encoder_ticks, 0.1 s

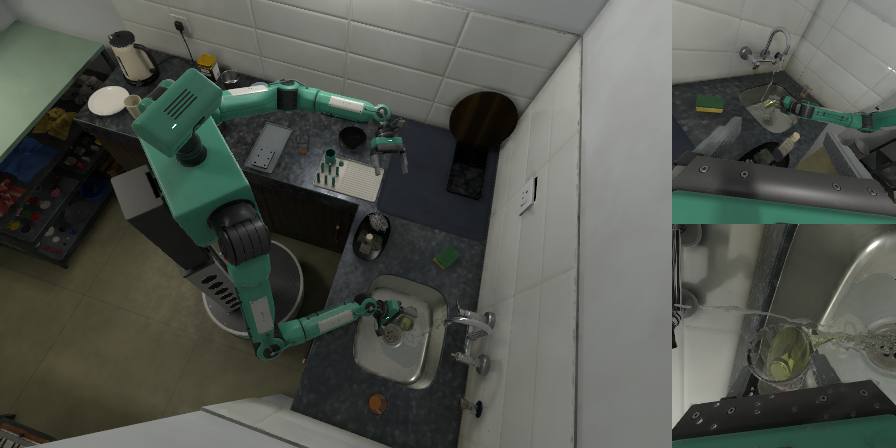R joints -17 29 10 93 -25 -38 -49, 488 -629 852, 66 -59 -46, -61 -7 -79, 60. L joints 71 7 -73 59 -48 64 -58, 648 -172 1174, -32 -88 -35, -93 22 30, 110. Torso joints 802. Base. Camera 79 -659 2223, 24 35 -91, 86 -51 4
1857,2384,2160,3111,1762,1619,1485,60,2861,2125,1223,2715,1505,2779,1385,110,802,0,0,2048

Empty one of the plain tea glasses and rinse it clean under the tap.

1867,2311,2229,3119,1736,1679,1576,50,2861,2125,1222,2714,1505,2779,1385,110,802,0,0,2048
